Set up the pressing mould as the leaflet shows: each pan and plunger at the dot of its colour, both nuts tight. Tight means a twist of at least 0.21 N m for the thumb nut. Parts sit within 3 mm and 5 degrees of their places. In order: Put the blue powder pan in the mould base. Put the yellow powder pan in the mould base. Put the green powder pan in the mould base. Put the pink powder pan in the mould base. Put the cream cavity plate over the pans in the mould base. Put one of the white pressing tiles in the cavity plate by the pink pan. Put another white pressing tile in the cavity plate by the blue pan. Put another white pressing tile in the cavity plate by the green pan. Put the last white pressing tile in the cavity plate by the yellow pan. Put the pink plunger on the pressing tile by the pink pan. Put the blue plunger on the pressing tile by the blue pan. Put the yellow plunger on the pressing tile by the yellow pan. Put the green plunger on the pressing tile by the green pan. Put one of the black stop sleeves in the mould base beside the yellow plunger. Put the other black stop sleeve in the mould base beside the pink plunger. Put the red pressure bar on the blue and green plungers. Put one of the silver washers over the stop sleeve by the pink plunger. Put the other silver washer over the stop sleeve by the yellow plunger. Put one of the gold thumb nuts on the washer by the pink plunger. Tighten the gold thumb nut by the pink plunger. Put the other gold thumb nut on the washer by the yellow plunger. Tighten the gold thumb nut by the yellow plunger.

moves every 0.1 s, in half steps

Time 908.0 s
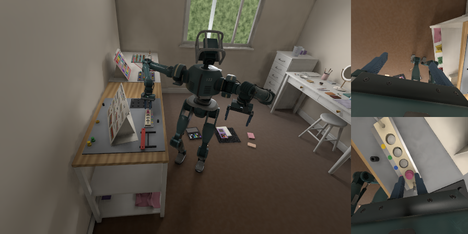C535 R458700565497598482401500515028e449636648 L599646456500600501409500541110e654623496

R478418526e524494538
R460432548e537482553
R446454565502500498506
R437480574
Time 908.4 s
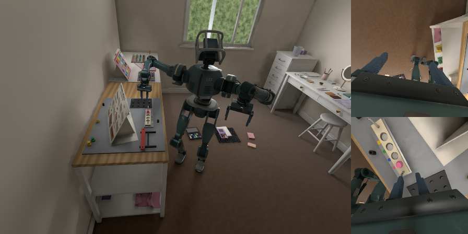C535 R448687576498598482401501515034e457633660 L599646456500600501409500541110e654623496

R431494579
R431500581
R429502579e542496536
R427500575e531502525
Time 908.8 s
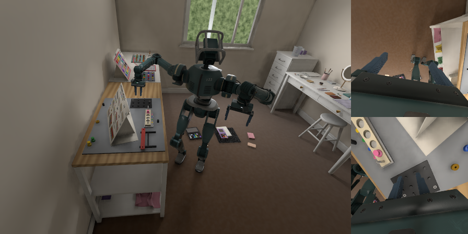C535 R433687594498598482401501515034e468630670 L599646456500600501409499541110e654623496

R422500570e520500516
R420500564e504502504
R413500555e489506493
R406500541e472508479
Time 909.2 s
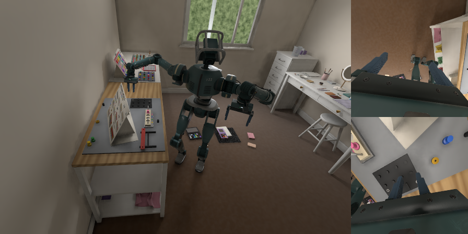C535 R417687606498598481401501515034e469631671 L599646456500600500409500541110e654623496

R401500520e454510462
R399500494e441514445
R399500472
R403502455
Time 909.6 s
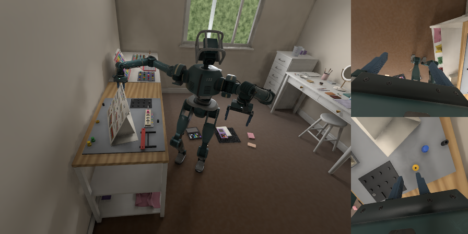C535 R392687606498598481401501515034e457634660 L599646456500600500409500541110e654623496

R410510446
R416528444
R431552452
R455574466
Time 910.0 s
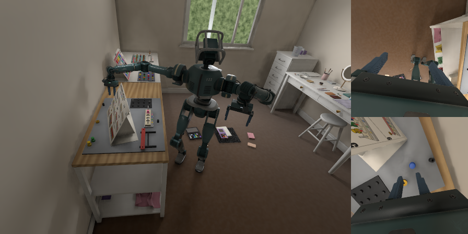C535 R375695596499598482401501515034e445640640 L599646456500600500409500541110e654623496

R474576478
R489560491
R498536496
R500514498
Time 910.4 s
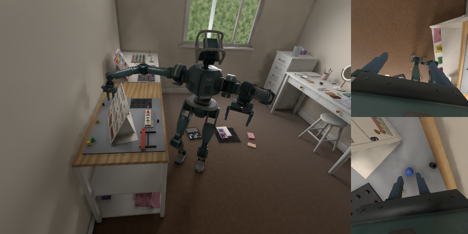C535 R373706594498598482401501515034e443643634 L599646456500600500409500541110e654623496

hold
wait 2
R500500500
hold
hold
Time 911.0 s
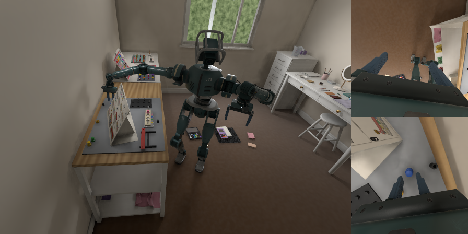C535 R373706594498598482401501515034e443643634 L599646456500600500409500541110e654623496

R502512496502500500500
R501524494
R499526494
R500524496
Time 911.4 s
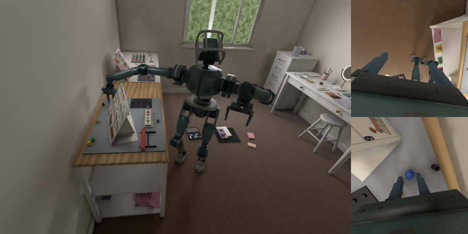C535 R373711592498598483401501515034e442644633 L599646456500600500409500541110e654623496

R502522496
R500520498
R500510498
R500502498
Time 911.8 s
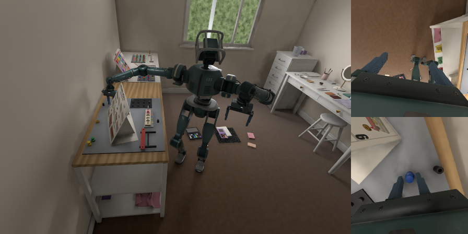C535 R373714592498598483401501515034e442645632 L599646456500600500409500541110e654623496

hold
R500500500500502500483
hold
hold
